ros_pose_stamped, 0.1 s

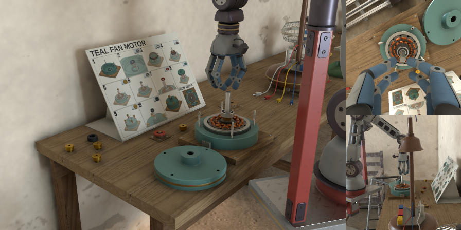R 672 182 182, 1 1 -100, -20 98 0, 19, tips 20 -21 146, 18 15 143, -18 19 147, -18 -19 147. Base. Camera -348 608 530, 90 -23 -38, -25 -97 0
pose: {position: {x: 0.6718, y: 0.1823, z: 0.1819}, orientation: {x: -0.099, y: 0.995, z: 0.002, w: 0.005}}
gripper: {position: 0.0193}
thumb: {thumb_x: 0.0195, thumb_y: -0.0207, thumb_z: 0.1462}
index: {index_x: 0.0184, index_y: 0.0146, index_z: 0.1434}
middle: {middle_x: -0.0184, middle_y: 0.0191, middle_z: 0.1469}
ring: {ring_x: -0.0184, ring_y: -0.0193, ring_z: 0.1469}
base: {forward: 0.0000, left: 0.0000, turn_left: 0.000}

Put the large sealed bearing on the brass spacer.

pose: {position: {x: 0.6823, y: 0.2037, z: 0.1994}, orientation: {x: -0.103, y: 0.995, z: 0.002, w: 0.004}}
gripper: {position: 0.0285}
thumb: {thumb_x: 0.0190, thumb_y: -0.0261, thumb_z: 0.1462}
index: {index_x: 0.0184, index_y: 0.0216, index_z: 0.1449}
middle: {middle_x: -0.0184, middle_y: 0.0256, middle_z: 0.1469}
ring: {ring_x: -0.0184, ring_y: -0.0257, ring_z: 0.1469}
